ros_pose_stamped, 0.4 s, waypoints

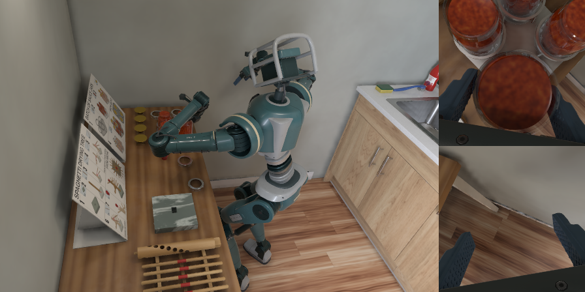R 430 -321 234, 52 0 -85, -3 -100 -2, 88. L 432 122 143, 46 -4 -89, -9 -100 0, 75. Base. Camera -485 1107 1082, 45 -64 -62, -76 -64 10
right_pose: {position: {x: 0.4297, y: -0.3208, z: 0.2341}, orientation: {x: -0.962, y: 0.017, z: -0.271, w: 0.005}}
right_gripper: {position: 0.0876}
left_pose: {position: {x: 0.4320, y: 0.1216, z: 0.1425}, orientation: {x: 0.970, y: -0.044, z: 0.238, w: 0.009}}
left_gripper: {position: 0.0748}
base: {forward: 0.0000, left: 0.0000, turn_left: 0.000}

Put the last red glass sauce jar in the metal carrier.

right_pose: {position: {x: 0.4292, y: -0.3208, z: 0.2344}, orientation: {x: -0.962, y: 0.017, z: -0.271, w: 0.005}}
left_pose: {position: {x: 0.4497, y: 0.1018, z: 0.1396}, orientation: {x: 0.969, y: -0.048, z: 0.242, w: 0.009}}
left_gripper: {position: 0.0634}
base: {forward: 0.0000, left: 0.0001, turn_left: 0.000}
